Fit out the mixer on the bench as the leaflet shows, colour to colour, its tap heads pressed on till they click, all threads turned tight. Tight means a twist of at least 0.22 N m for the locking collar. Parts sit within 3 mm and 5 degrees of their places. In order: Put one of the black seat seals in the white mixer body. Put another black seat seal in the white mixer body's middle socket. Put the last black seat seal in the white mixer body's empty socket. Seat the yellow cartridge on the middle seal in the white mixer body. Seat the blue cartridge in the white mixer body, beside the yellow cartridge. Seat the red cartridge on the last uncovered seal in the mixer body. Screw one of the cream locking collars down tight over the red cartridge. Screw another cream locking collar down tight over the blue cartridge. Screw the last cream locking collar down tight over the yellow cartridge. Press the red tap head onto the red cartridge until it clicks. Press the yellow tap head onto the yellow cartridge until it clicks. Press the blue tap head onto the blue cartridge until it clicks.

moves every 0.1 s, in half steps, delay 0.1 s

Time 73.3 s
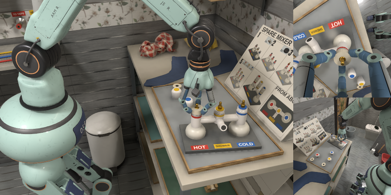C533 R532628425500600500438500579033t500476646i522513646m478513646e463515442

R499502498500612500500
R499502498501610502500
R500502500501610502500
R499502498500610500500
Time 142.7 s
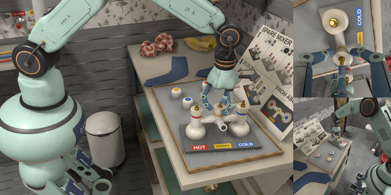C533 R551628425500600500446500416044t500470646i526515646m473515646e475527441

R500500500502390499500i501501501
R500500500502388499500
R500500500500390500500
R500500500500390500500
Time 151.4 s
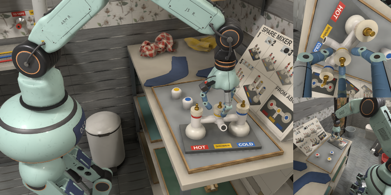C533 R551628425500600500478500597048t500468647i528516646m472516646e475527441

R500500500500390500500t500506498i493497498m506496498
R500500500502398499500t500505500i496498500m504498500
R498500501502436499500t500504500
R498500501499476498500t500503501i498499501m502499501
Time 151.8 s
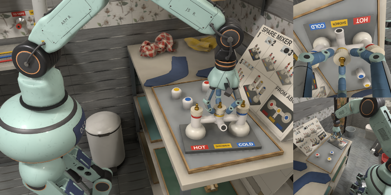C533 R551628425500600500414500551040t500472646i524514645m476514645e475527441

R500500500t500499501i497498501m503498501
R500500500500506500500t500499500i496498500m504498500
R500500500501546502500i496497500m499500500
R500500500500588500500t500505498i495497498m505497498
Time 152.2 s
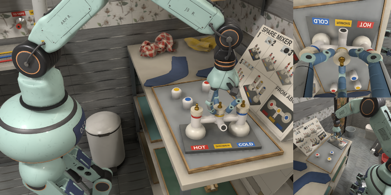C533 R551628425500600500412500547038t500472647i522513647m477514647e475527441

R502500499500606500500t500513496i487493494m514491494
R502500499500610500500t500520492i478489488m523486488
R502500499500612500500t500520492i476487486m525484486
R500500500500610500500i475487486
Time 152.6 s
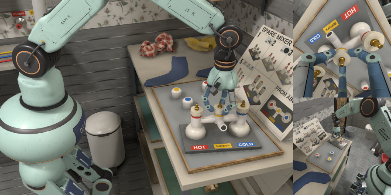C533 R551629425500600500462500593034t500475646i521511646m478514647e475527441

R500500500500610500500i475488486
R500500500501610502500
R502500499501612502500
R502500499500610500500
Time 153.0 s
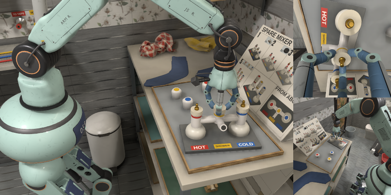C533 R551629425500600500543500590033t500476646i522510646m478514646e475527441

R500500500498612501500
R501500497501610502500
R501500497500610500500
R499500498500612500500i475490487
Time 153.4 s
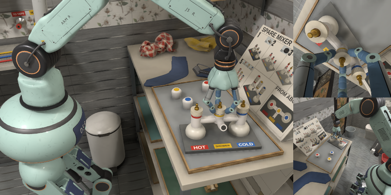C533 R551629426500600500596500530033t500476646i522510646m479514646e475527441

R499500498500610500500
R499500498500610500500
R499500498500610500500
R499500498501612502500i474491486
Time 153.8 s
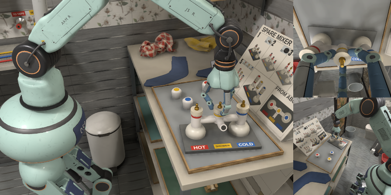C533 R551629426500600500586500450033t500476646i522510646m479514646e475527441

R498500496501610502500
R498500496500612500500
R497500499498610501500
R497500499498610501500
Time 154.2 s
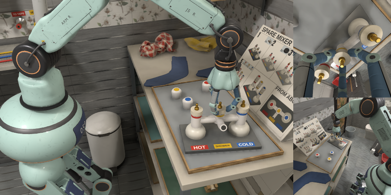C533 R551629426500600500520500402033t500475646i522510646m479514646e475527441

R497500499500612500500
R497500499500610500500
R497500499501612502500
R497500499501610502500
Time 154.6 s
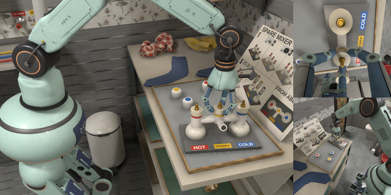C533 R551629425500600500441500419033t500475646i521511646m478514646e475527441

R497500499500610500500
R497500499498604501500
R498500501498564501500
R498500501500522500500
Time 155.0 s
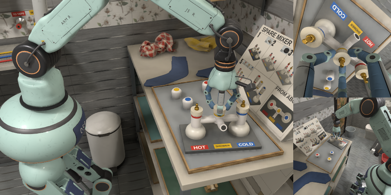C533 R551629425500600500401500487033t500475646i521511646m478513646e475527441

Rt500516493i477493489m521488489
Rt500518492i475492488m523487488
Rt500514494i481492491m519489491
Rt500505498i493497497m507496497
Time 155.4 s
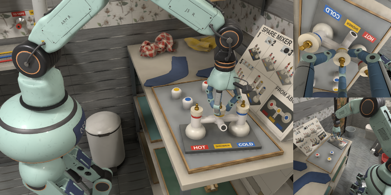C533 R551629425500600500400500497035t500474646i521511646m478514647e475527441

Rt500499500i501500500m499500500
Rt500497500i503502500m497501500
R500500500500490500500t500495500i504503500m496502500
R500500500500456500500t500494500i506504500m495502500
R500500500500420500500t500496500i504504500m497501500
R500500500500402500500
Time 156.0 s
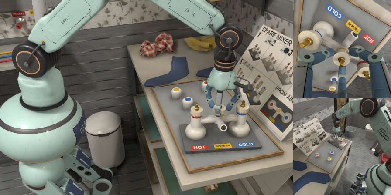C533 R551629425500600500401500483043t500470646i525513646m474516647e475527441

R500500500500400500500
R500500500500400500500
R500500500500400500500
R500500500502400499500
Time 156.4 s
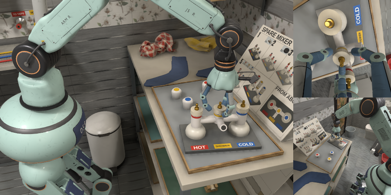C533 R551629425500600500439500421048t500468646i528516646m472516647e475527441

R500500500502400499500
R500500500500400500500
R500500500500400500500
R500500500500400500500
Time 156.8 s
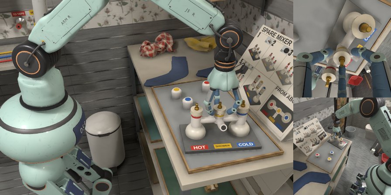C533 R551629425500600500519500402048t500468646i528516646m472516647e475527441

R500500500500400500500
R500500500502400499500
R500500500502400499500
R500500500500398500500
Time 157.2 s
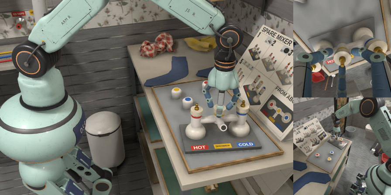C533 R551629425500600500575500434048t500468646i528516646m472516647e475527441

R500500500499400498500m501500500
R500500500500400500500t500505499i494496499m507496498
R500498500500406500500t500504500i497498500m504497500
R501500502500442500500t500504500i497498500m504497500
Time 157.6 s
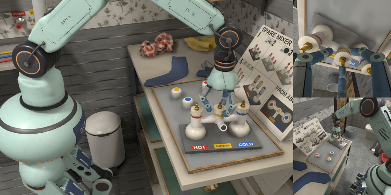C533 R551629425500600500600500504046t500468646i527516646m474515647e475527441

R500500500500478500500t500504501i497498501m503498501
Rt500504500m501500500
R500500500500506500500t500505500i501500500m500501500
R500500500500540500500t500501500i499499500m502500500
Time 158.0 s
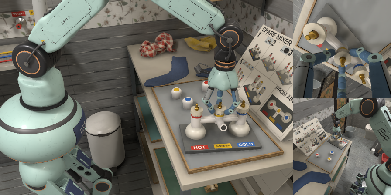C533 R551629425500600500595500530037t500474647i524514647m477513647e475527441

R500502500500576500500t500507497i489494495m512493495
R500502500500592500500t500514493i479489490m520487490
R500500500500596500500t500520491i473487486m525484486
R500500500500596500500
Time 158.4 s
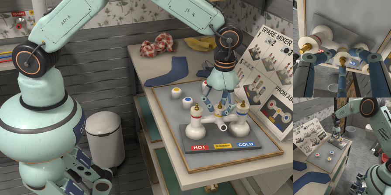C533 R551629425500600500599500484034t500476646i524512646m479513646e475527441

R500498500500596500500t500518492
R502498499500596500500m523486487
R502498499500596500500
R502498499500596500500i475489487
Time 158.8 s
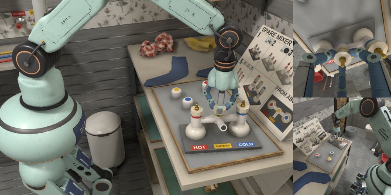C533 R551629425500600500564500423033t500476646i523512646m479512646e475527441

R501498497500596500500
R501498497500596500500
R499498498500594500500
R499498498500584500500
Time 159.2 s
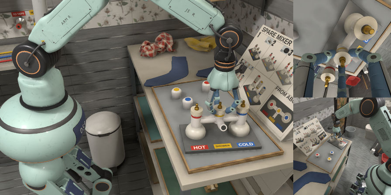C533 R551629426500600500497500400033t500476646i523512646m479511646e475527441

R501498497500570500500
R501498497500554500500
R501498497498540501500i474491488
R501498497498522501500
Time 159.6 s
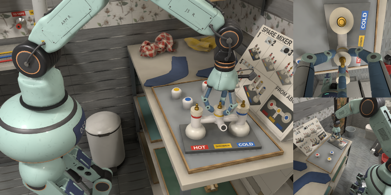C533 R551629426500600500443500418033t500476646i524510646m480513646e475527441

R500498496500508500500i472493487m522484487
hold
hold
R500498496500524500500i472494487m521482487
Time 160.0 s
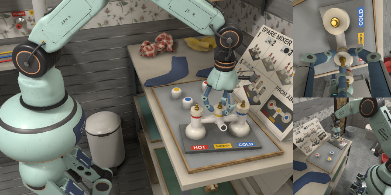C533 R551629426500600500438500421033t500476646i524510646m480513646e475527441

R500498496500544500500
R498498496500532500500
Ri471496487
Rm520480487
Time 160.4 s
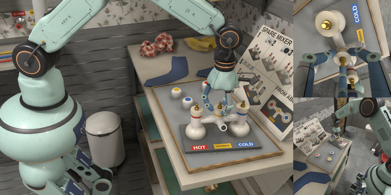C533 R551629426500600500424500435033t500476646i524509646m480514646e475527441

hold
Rt500514494i477494491m515484491
Rt500505499i492499498m505494498
Rt500499500i501501500m499501500
Rt500497500i502502500m497502500
R501500497t500496500i504504500m496502500
Rt500495499i503506500m493502500
Rt500495499i502505500m495501500
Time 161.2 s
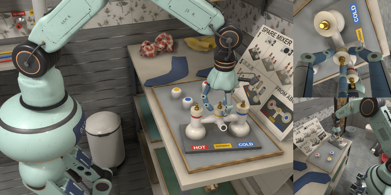C533 R551629425500600500424500435040t500472647i527510646m478516646e475527441

Rt500497500i500504500m496500500
Rt500499500
hold
Rt500501500
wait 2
R500490500t500498500i502501500m498501500
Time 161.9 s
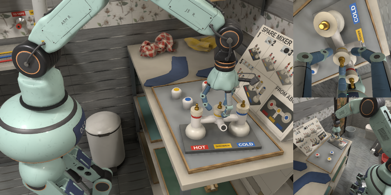C533 R551629425500600500424500436048t500468646i528516646m473516647e475527441

R500478500
R499458503i501501500
R501444511m499500500
R502440537
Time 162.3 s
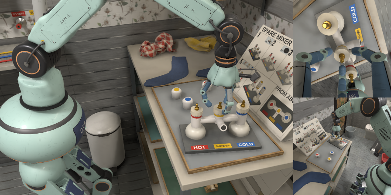C533 R551624426500600500424500436051t500466646i529516646m471517647e473525441

R504448565
R507472585
R507496594
R507512599
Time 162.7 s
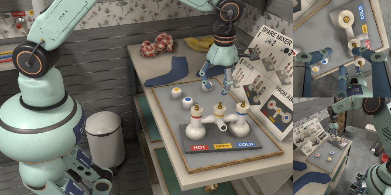C533 R552614441500600500424500436051t500466646i529517646m471517647e471521449

R506520597
R506524597
R506526597
R505530595
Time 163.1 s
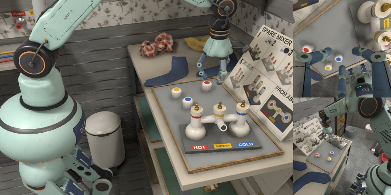C533 R553617459500600500424500436051t500466646i529517646m471517647e473523456

R506532597500500500500
R507534594
R507538590
R506544588
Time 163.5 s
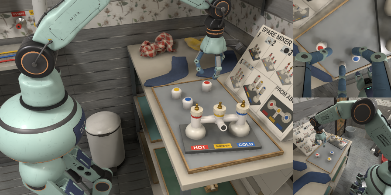C533 R555624480500600499424500436052t500466646i529517646m471517647e476529465

R504546584
R504550565
R504552540
R500542520
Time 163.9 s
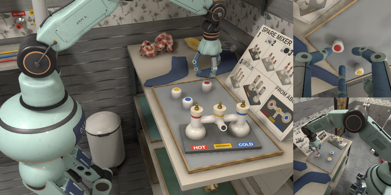C533 R556634498500600500423500436052t500466646i529517646m471517647e480537474

R501526506
R500514500
hold
hold
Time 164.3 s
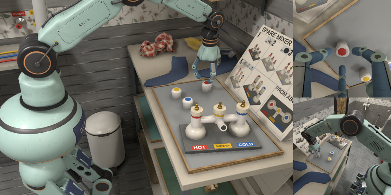C533 R556641500500600500423500436052t500466646i529517646m471517647e482541476

hold
R502512499
R504526498
R504532498
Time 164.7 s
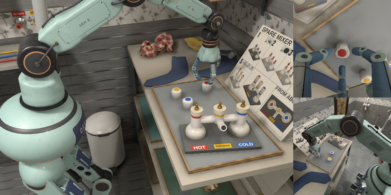C533 R557644500500600500423500436052t500466646i529517646m471517647e483543476

R502530499
R500522500
R500516500
hold
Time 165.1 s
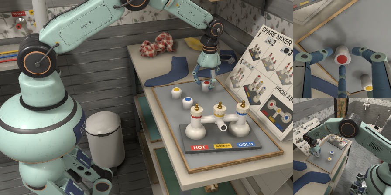C533 R557649500500600500423500436052t500466646i529517646m471517647e484545476

R499504498
Rt500504500i496498500m504497500
hold
Rt500504500i496498500m504497500
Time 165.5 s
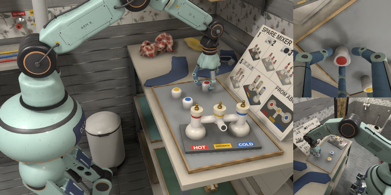C533 R557650500500600500423500436048t500468646i528516646m472516647e484546476

Rt500504500i496498500m505498500
Rt500504500i496498500m505498500
Rt500504500i496498500m505498500
Rt500499500i496498500m500499500
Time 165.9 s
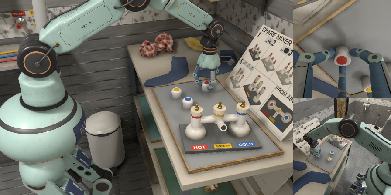C533 R557649500500600500423500436039t500472646i524514647m477514647e484546476

Rt500502499i497498499m504497498
Rt500506498i492495497m509494496
Rt500510497i490494496m512494495
Rt500507498i492496497m509495497
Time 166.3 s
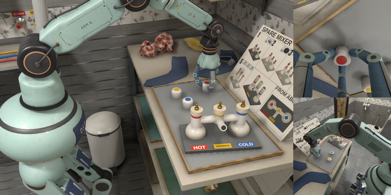C533 R557649500500600500423500436037t500472646i523513647m477513646e484546476

hold
hold
R500490500
R498478496
